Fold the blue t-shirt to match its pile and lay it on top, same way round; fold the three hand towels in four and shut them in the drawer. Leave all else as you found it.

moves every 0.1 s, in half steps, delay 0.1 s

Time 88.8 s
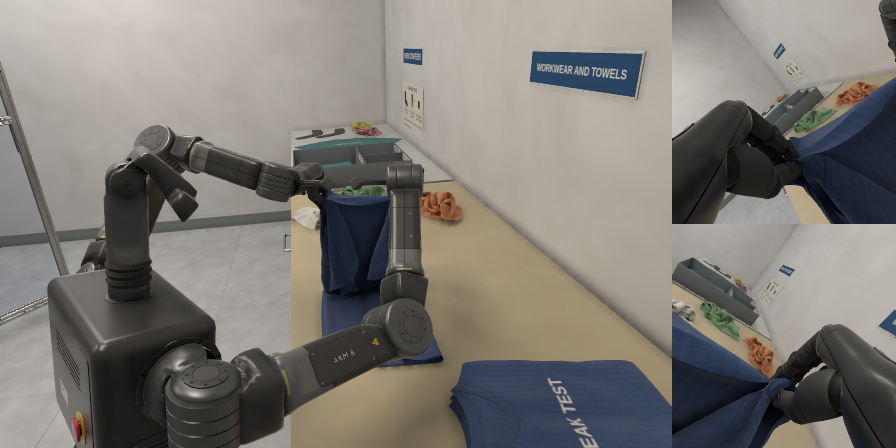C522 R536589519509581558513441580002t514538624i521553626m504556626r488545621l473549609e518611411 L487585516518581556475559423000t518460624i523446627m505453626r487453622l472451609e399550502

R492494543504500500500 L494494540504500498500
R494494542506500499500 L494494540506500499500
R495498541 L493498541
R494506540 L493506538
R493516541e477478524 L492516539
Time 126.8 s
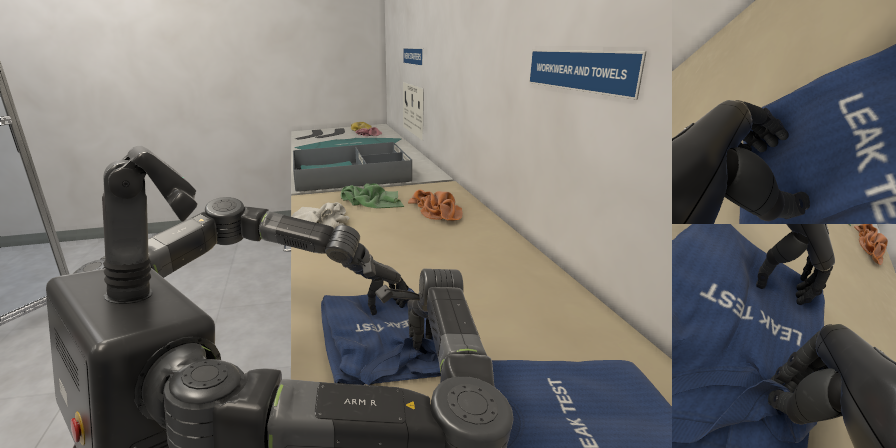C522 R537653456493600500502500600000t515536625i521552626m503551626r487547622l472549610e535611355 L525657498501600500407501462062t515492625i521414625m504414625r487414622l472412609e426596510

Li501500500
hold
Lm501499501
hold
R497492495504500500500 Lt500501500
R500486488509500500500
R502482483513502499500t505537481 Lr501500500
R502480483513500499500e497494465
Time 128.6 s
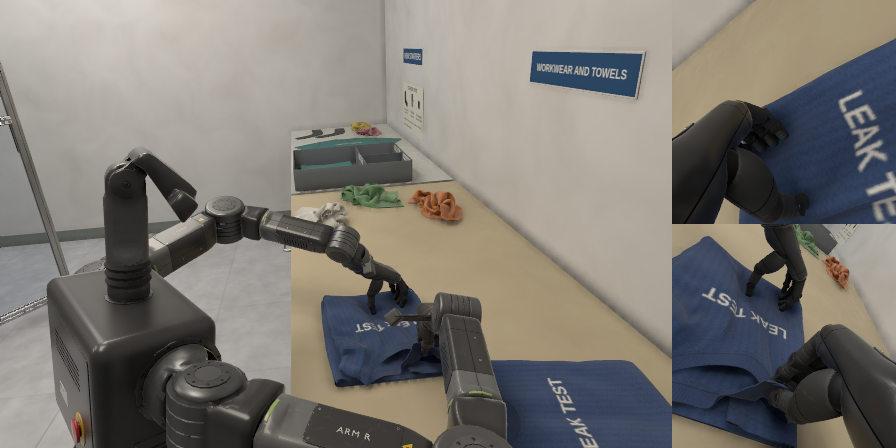C522 R540649445493597522502478597000t515537625i521552626m503551626r487547622l472549610e531612334 L525657498501600500407501462063t515492624i521414625m504414625r487414622l472412609e426596510

R502500483 Lr501500500
Lm500499500
R499498498500500500500
hold
hold
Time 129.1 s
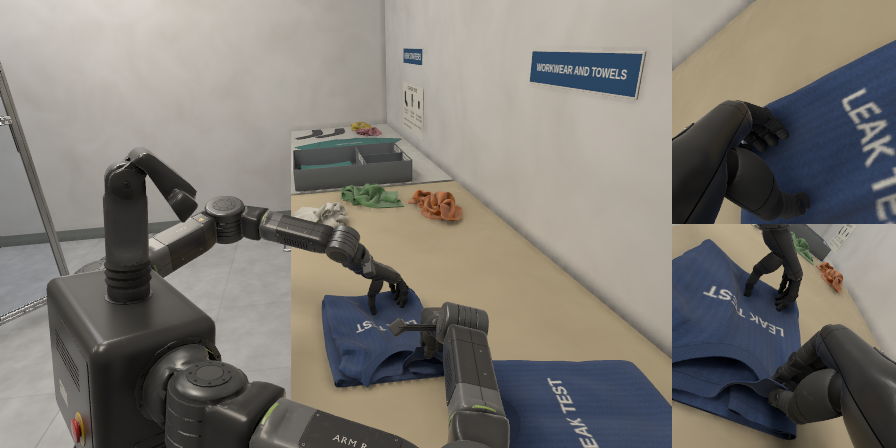C522 R541649443494596526502474597000t515537625i521553626m503551626r487548622l472549610e530612331 L525657498501600500407501462062t515492625i521415625m504414625r488414621l472412609e426596510

Lm500499501
Lt500499500i499500501
hold
Lr499500500
hold
Lt500499500i500497499m501500500r500502500l500502500
Lt500494500i500500499m500502500r500504500l500504500
R497500499 Lt500489500i500503500m500503500r500504500
R500504496496500500500 Lt500491499i500503500m500504500r500504500l500503500
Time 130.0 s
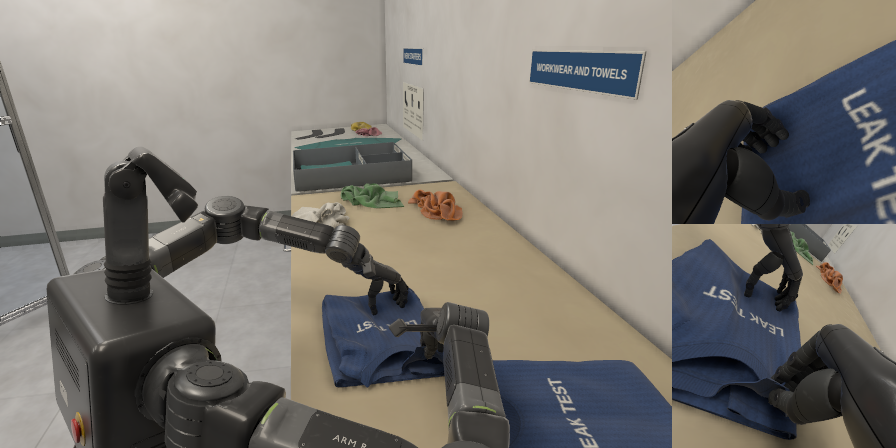C522 R541649443494596526502474597000t515537625i521553626m503551626r487548622l472549610e530612331 L525657498501600500407501462057t516487625i521415625m504415625r487417621l473416609e426596510

R501510493494500501500 Lt499495499i500503500m500504500r500504500l500503500
R501512493493500499500 Li500503500m500504500r500505500l500504500
R501512493493500499500 Lt499500500m500504500r500505500l500504500
R501506493 Ll500503500
R500502496 Lt499501500r500503500l500502500
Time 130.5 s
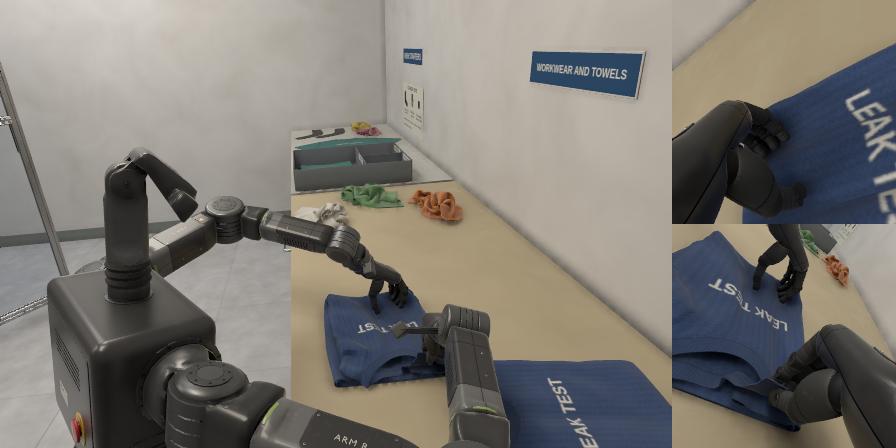C522 R541652441493597522502478598000t515537625i521553626m503551626r487548622l472549610e530612331 L526657498501600500407501463048t516483624i521418626m504420625r488423622l473421609e426596510

Ll500502500
hold
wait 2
R498498496496500500500t504531485i498480491m502491495r500502500l500502500
R499498494493500499500t502513495i500496498m501503498r500507500l498510501 Lt500501500
R499498494491500500500t500493499i500512499m501514500r500517500l499523501
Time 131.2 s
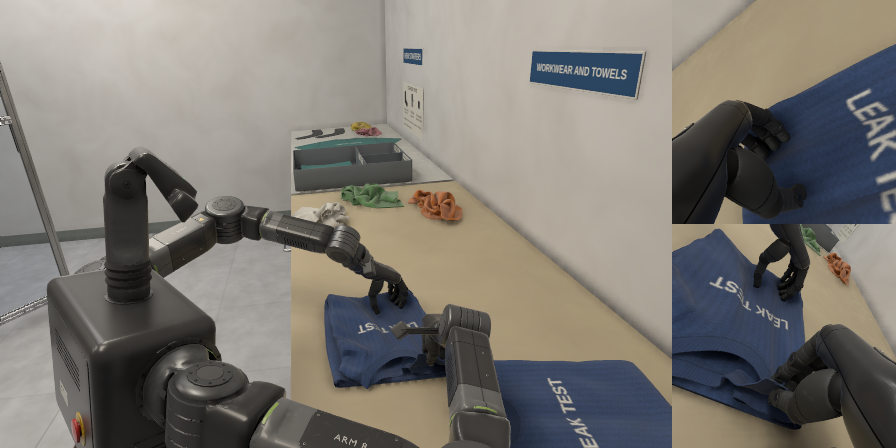C522 R541652441493598520501481598001t515537624i522554627m503553626r487551622l471552610e530612332 L525657498501600500407501463049t515484624i521419626m505420625r488425622l472423609e426596510

R499500494491502500500t500486500i499516500m501518500r500518499l501520500
R499498494491500500500t500483500i499518499m501515499r501516499l502512499
R498496496493500499500t500490500i500509499m500507499r500508499l502504499
R498496496493500499500t500497500i500502499m500501499r500503500
R496498497493500499500i500498500
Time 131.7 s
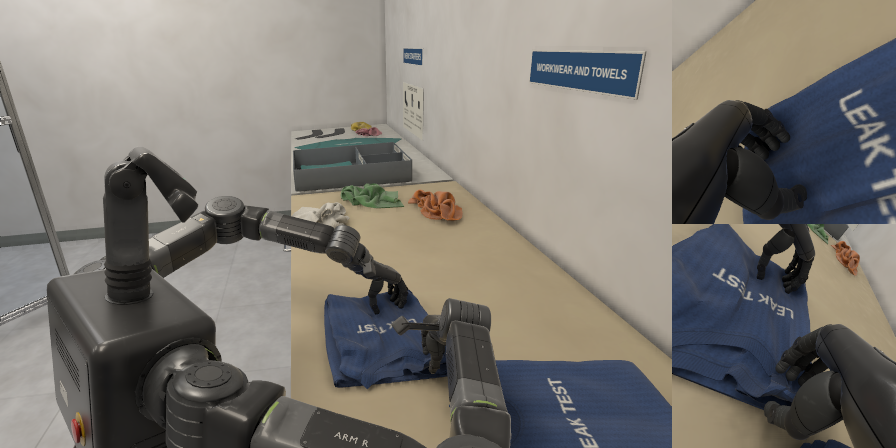C522 R542652439493599513502487599033t515523624i521571625m504571625r487571621l473572610e530611333 L525657498501600500407501463050t515485624i521419626m505420625r488425622l472423609e426596510

R498498496491500500500m500499500
R498498496493500499500
R498498496493500499500
R497498495491500500500
R498498492488500500500
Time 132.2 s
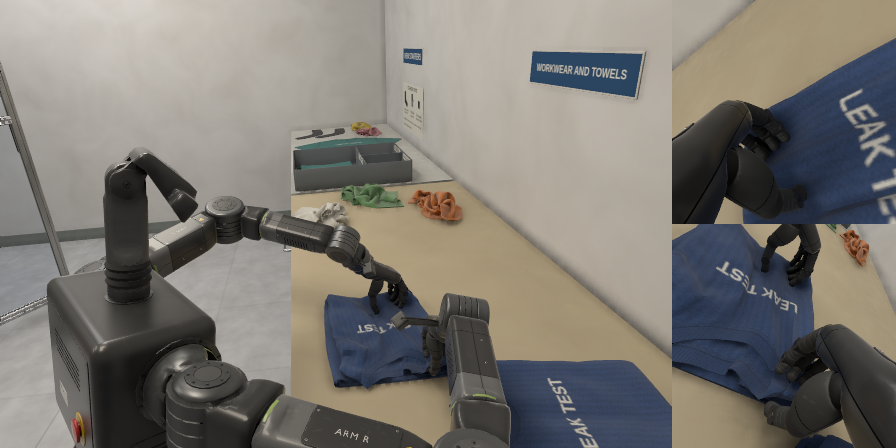C522 R542652437493600506502494600032t515523624i521570625m504570625r487571622l473572610e531610335 L525657498501600500407501463050t515485624i521419626m505420625r488425622l472423609e426596510

R499498489487500501500
R498498488486500499500
R497498486486500499500
R497498486484500500500
R498496488485500501500
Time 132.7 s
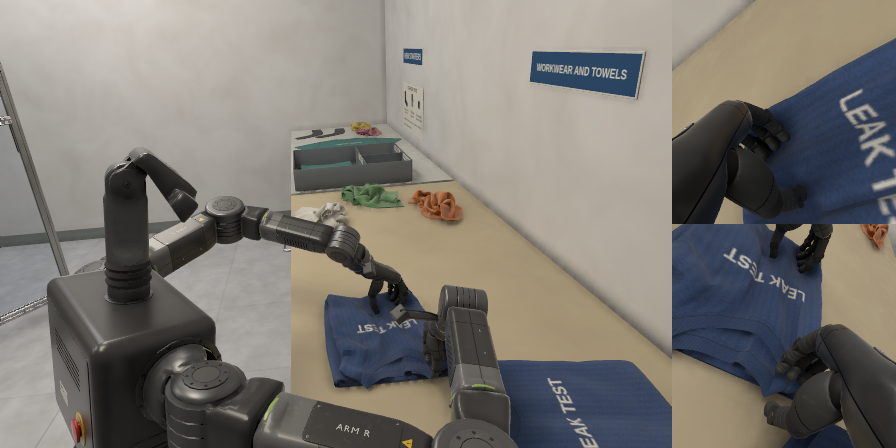C522 R542653434493600494502507600032t515523624i521570625m504570625r487571622l473572610e532609337 L525657498501600500407501463050t515485624i521419626m505420625r488425622l472423609e426596510

R498496488485500501500
R498498488487500501500
R498498488486500499500
R498496488486500499500
R496484493
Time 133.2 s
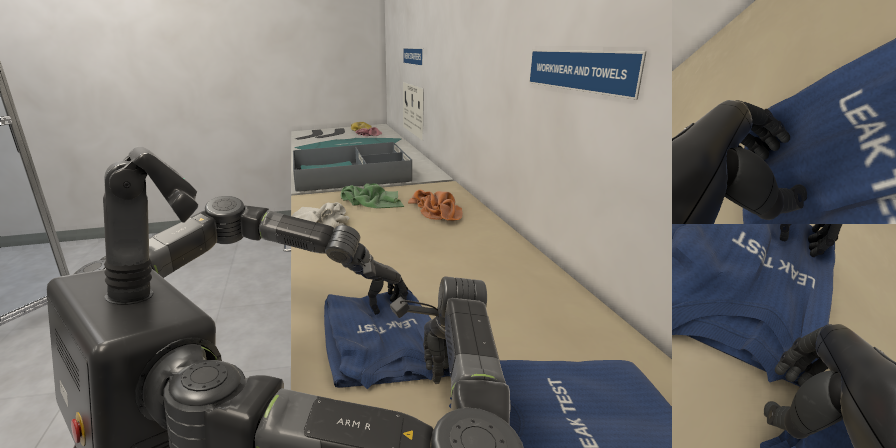C522 R542652430493598481502519598032t515523624i521570625m504570625r487571622l473572610e533607339 L525657498501600500407501463050t515485624i521419626m505421625r488425622l472423609e426596510

R496472500496502500500
R496462505499504498500
R494460506
R493462504499502498500e502482508
R496466505499502498500e501482506
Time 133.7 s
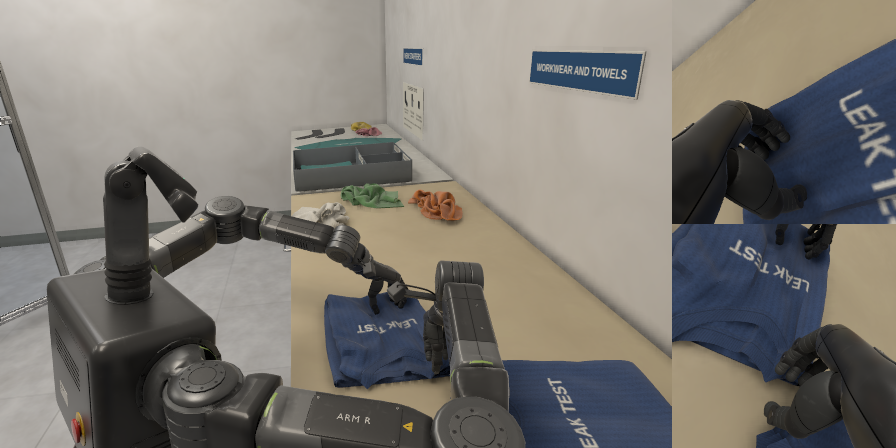C522 R541644430493598480504521598032t515523624i521570625m504570625r487571622l473572610e533604341 L525657498501600500407501463050t515485624i521419626m505421625r488425622l472423609e426596510

R497476504
hold
hold
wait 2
R497492504t500497500i500504500m500504500r500503500l500504500 L496490500
R499486507t500491500i500509500m500509500r500509500l500509500 L496476502r500499500l500499500
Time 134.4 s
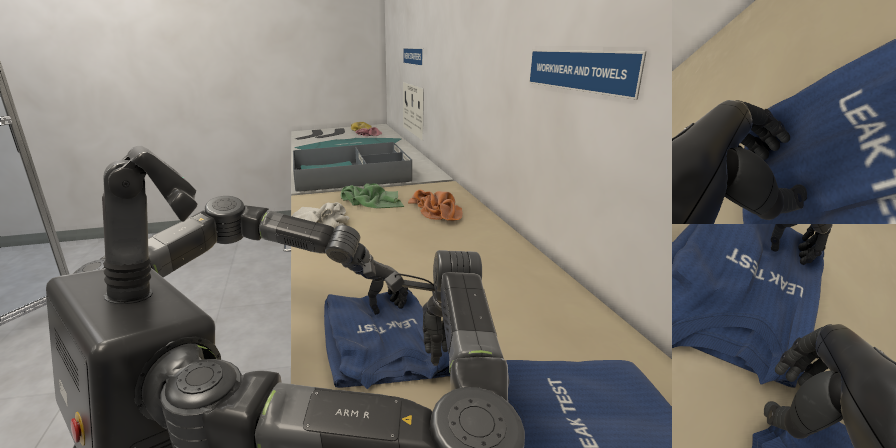C522 R541642431494598479505521598032t515523624i521570625m504570625r487571622l473572610e533603342 L525657498501600500407501463050t515485624i521419626m505421625r488425622l472423609e426595510

R500480509501500497500t500491500i500510500m500510500r500509500l500510500 L496464502t500501500i500501500m499500500r500496500l500496500
R499480507 L497460499t500502500m500499500r500495500l500494500
R499480507t500497500 L496460497r500496500
R502480508499500498500r500501500 L495460496
R508480511 L483462477498488501500m500499500r500499500
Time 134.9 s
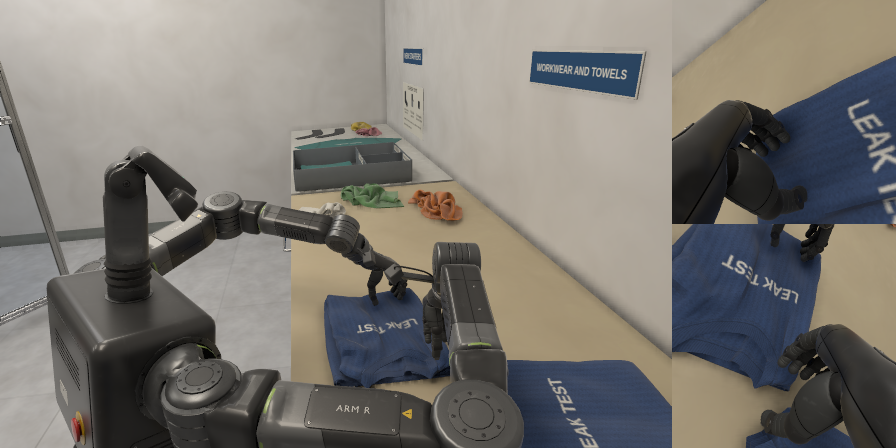C522 R542638433495598480505521598052t515514624i521580626m504581625r487580622l473583610e534601344 L525649498500600500407500462051t515486624i521419626m504420625r488420622l472417609e426591510

R512478514 L469466456496474505500
R515478515501500497500 L463464441496468505500e507458485
R515478515 L463464441496468505500e512458480
R517478514 L463466441496468505500e514464479
R517476514499500498500 L463466441494468506500e518466474
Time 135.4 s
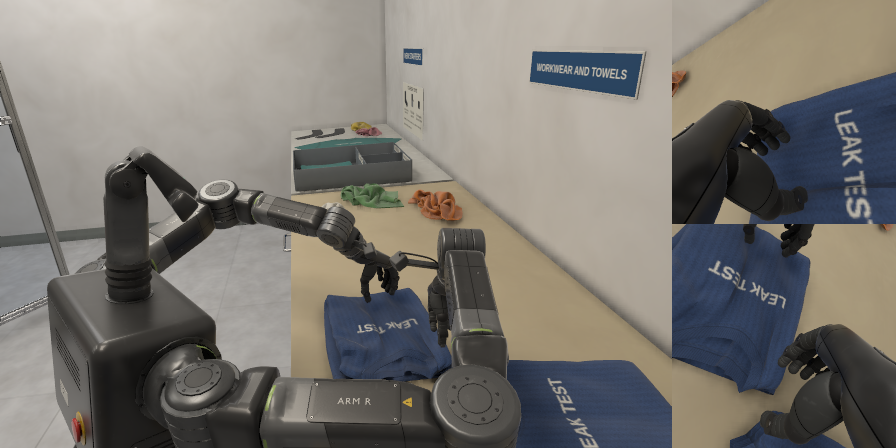C522 R546633436496598480505520598052t515513624i521580626m504581625r487581622l473583610e535599349 L518640486498600497418496443052t515486624i521419626m504420625r488420622l472417609e427582507

R515478515 L460466440495466507500
R516476516501498497500 L461464442495466507500
R515478515501498497500 L461468442495468507500
R515476515 L463466441496468505500
R515476515498500496500 L463464441496468505500
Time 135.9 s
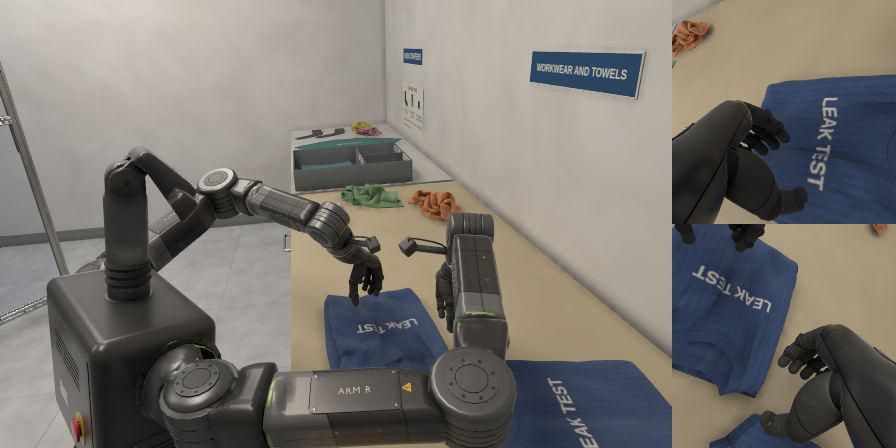C522 R551627440497598479505521598052t515513624i521580626m504581625r487581622l473583610e535597355 L509632471495599491439490422052t515486624i521419626m504419625r488420622l472417609e431574500

R514478513 L465466444496470505500e519472464
R509486509501500497500 L476478465497480504500e510478476
L488490486
hold
hold
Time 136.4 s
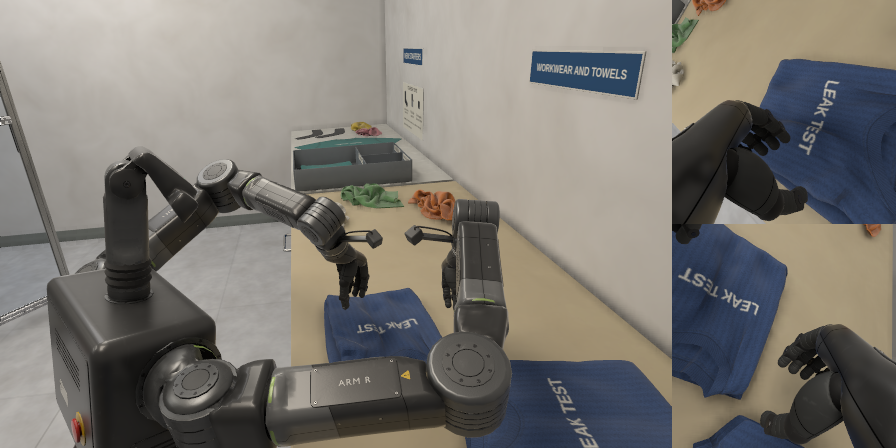C522 R554624442499598480505520598052t515513624i521580626m504581625r487581622l473583610e535596358 L503627461494599488454487412052t515486624i521419626m504419625r488420622l472417609e433569495

hold
R489518504505498502500t500496500i500504500m500504500r500504500l500504499 L493518483502492499500t500504500i500496500m500496500r500495500l500496500
R480538509511494503500 L488536466504482495500
R476552511514494504500l500503500 L486548453508478493500
R478550510515494503500e500528475 L487544455510478492500r500499500
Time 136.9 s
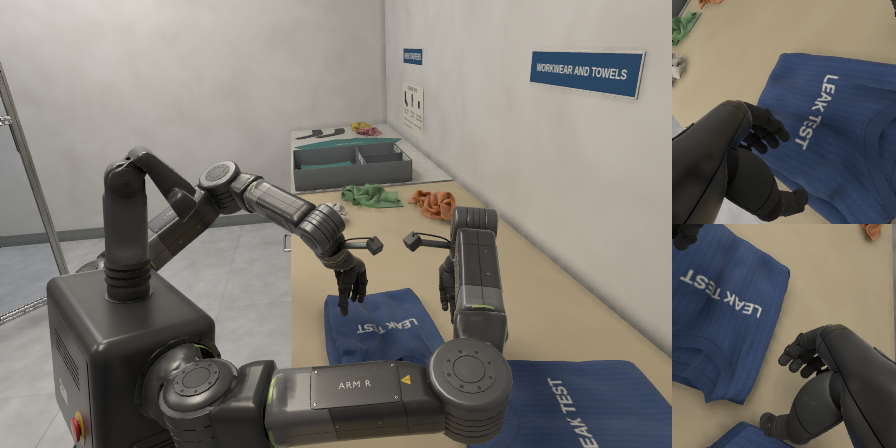C522 R551630444498599484502516599059t515510624i521584626m504584625r487584622l473586609e535600355 L502632457497599490460489409058t515490624i521416626m504416625r487415622l472413609e437571492

R476550511515494503500r500501500 L485546456510478492500e542532468
R477552512515492503500 L485546456508478493500e543554474
R477552512515492503500 L485546456508478493500e545566473
R479548512515494503500 L486542458508480493500
R485544506509496504500 L489540472504486495500
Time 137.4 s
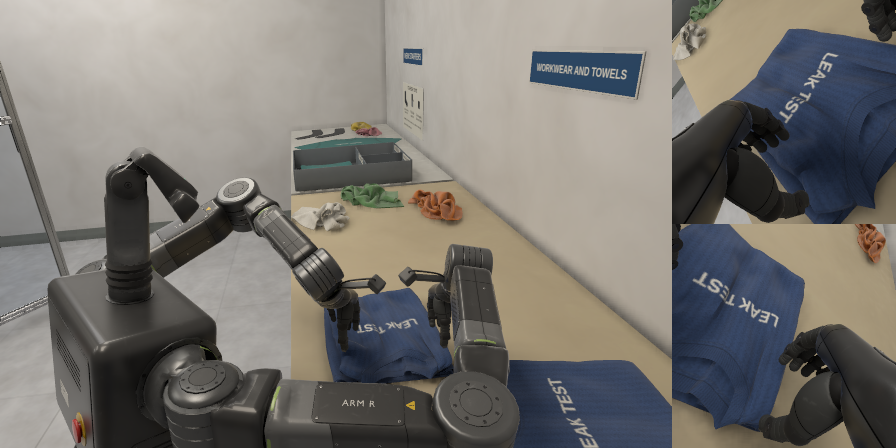C522 R546643447496600497496503600060t515509624i521584626m504585625r487585622l473587609e535607349 L499644446504600498478499402059t515490624i521416626m504416625r487415622l472413609e447582484

R492534502 L494534489e516538491
R496528502 L498530501e508546507
R496528502 L496528502e508540502
R498526501 L498528501e506528499
R497526499 L497528499e506534499
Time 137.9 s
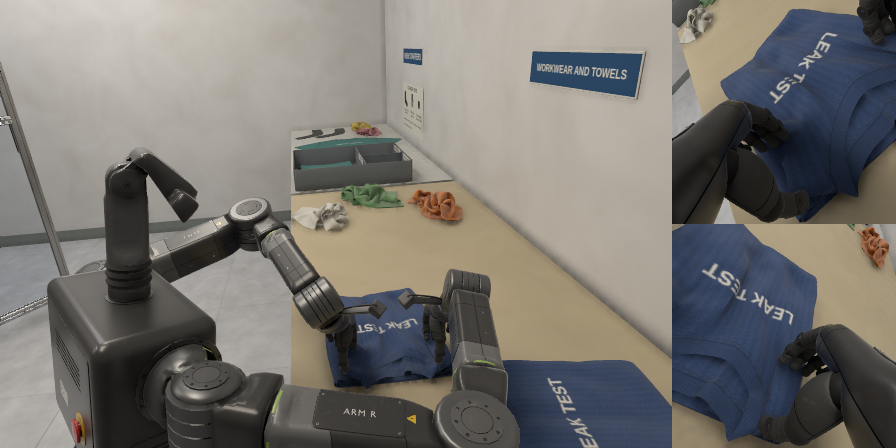C522 R545652448494600500495500600060t515509624i521584626m504585625r487585622l473587609e535611349 L499652444505600499483500401059t515490624i521416626m504416625r487415622l472413609e450591483

R499530498 L497528499e505544504
R497528499 L497526499e504538503
R498518501 L498518501
R497510499
Ri500501500m500501501 Lt500501501
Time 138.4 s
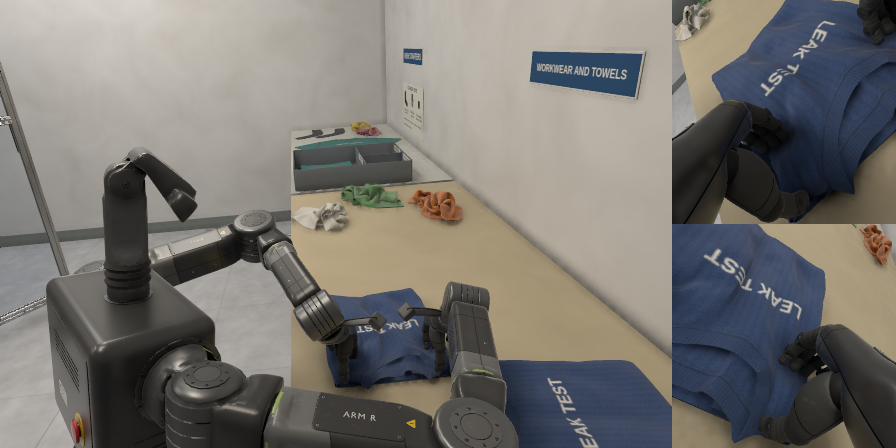C522 R545657448495600501495499600060t515509624i521584625m504584625r487585621l473587609e534613348 L499657444506600500483501401059t515490624i521416625m504416624r487415622l472413609e450597484

Lm499499502
hold
Li499499500
Rt500504500i500497500m500497501r500497500l500498500 Lt500498500i500503500m500503501r500503500l500503500
R497508504t500506500i500495500m500495501r500495500l500496500 L497510504t500497500i500505500m500505501r500505500l500505500
R498508505i500495500r500495500 L497510506i500505500m500505500r500505500
R497508506t500505500i500495500m500495500r500495500l500497500 L497510506t500497499i500505500m500505500r500505500l500504500
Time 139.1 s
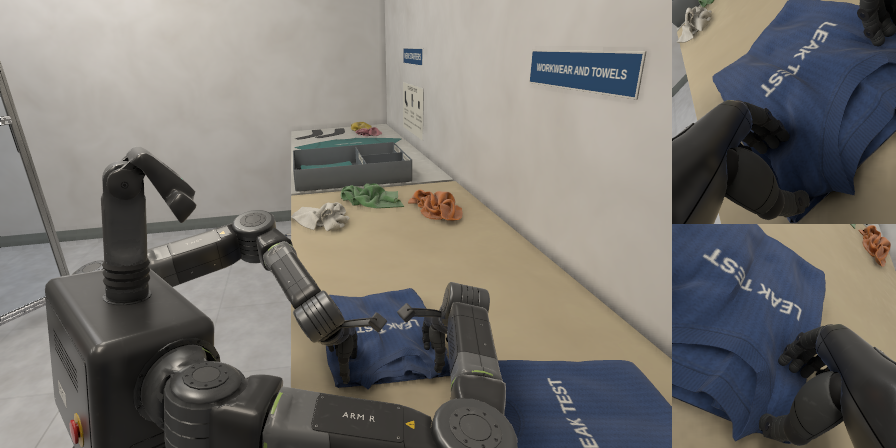C522 R545657448495600501495499600054t515512624i521581625m504581625r488581621l473584610e534613349 L499657444506600501483502401056t515490625i521419625m504419625r487418622l472417609e450597484

R496508505t500505500i500495500m500495500r500495500l500497500 L498510505t500497499i500505500m500504500r500505500l500505500
R496510505i500495500m500495500r500495500l500497500 L498510505t500496500i500505500m500504501r500505500
R498508505t500504500i500495500r500495500l500497500 L498510505t500495500i500505500m500504501r500505500l500504500
R498508505t500505500i500495500m500496501r500495500l500497500 L497510506t500495500i500504500m500503501r500505500l500505500
R497508506i500495500m500496501r500495500l500497500 L497510506t500495500i500504500m500503501r500505500
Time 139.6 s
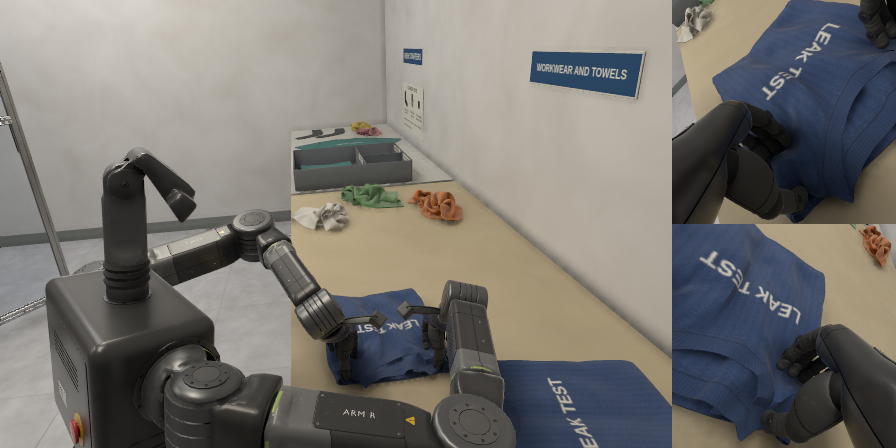C522 R545657450495600501495499600044t515515624i521574625m504574625r488574621l473579610e535613351 L499657446506600501483502401044t515485624i521425625m504425624r488426622l472424609e449597485

R497508506t500505500i500495500m500496501r500495500l500497500 L498510505t500495500i500504500m500503501r500505500l500505500
R497508506t500505500i500495500m500496500r500495500l500497500 L498510505t500495500i500504500m500503501r500505500l500505500
R497508504t500505500i500495500m500496500r500495500l500496500 L498510508t500495500m500503501r500505500l500505500
R497508504t500506500i500495500m500496501r500495500 L498510508t500495500i500503501m500503501r500505500l500505500
R497508506t500506500i500495500r500495500l500496500 L498510505t500495500i500502501m500502502r500505500l500505500
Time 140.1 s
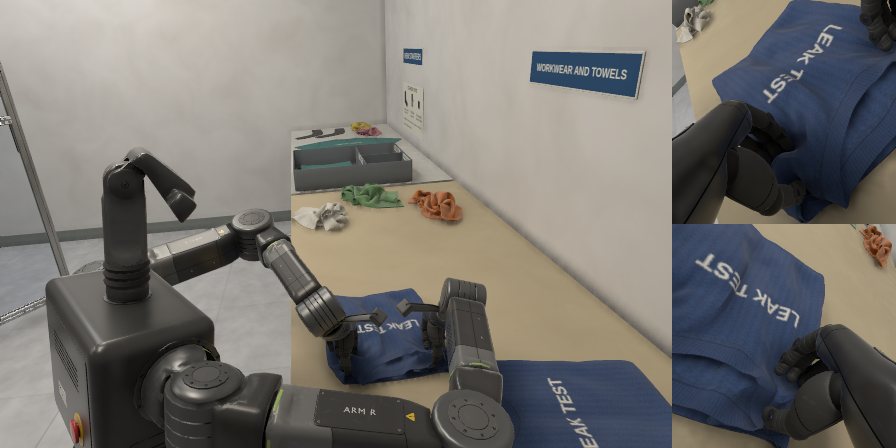C522 R545657452495600501495499600034t515519625i521567625m504567625r488566622l473574610e535613352 L500657448506600500483501401032t515479624i521432624m504432624r488434622l472432609e449597486

R497510506t500507500i500495500m500496501r500495500l500496500 L498510505t500494500i500502501m500502502r500505500l500505500
R497510506t500503499i500495500m500495500r500495500l500496500 L499510507t499494500i500503501m500503502r500505500l500506500
R497510506i500494500m500496500r500495500l500495500 L498510508t499494500i500504501m500503501r500505500l500506500
R497510506i500494500m500496500r500495500l500495500 L498510508t499493500i500504501m500503501r500505500l501506500
R497510506i500494500m500496501r500495500l500494500 L499510507t500492499i500505500m500503501r500505500l501506500
